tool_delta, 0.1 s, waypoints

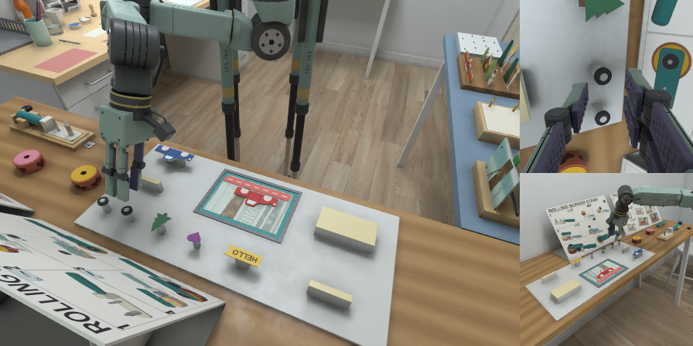R -242 408 387, -20 91 -35, -34 -40 -85, 33. Base. Camera 496, 1 69 72, 100 -2 0

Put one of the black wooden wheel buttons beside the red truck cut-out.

R498501501500500500500 B500500500
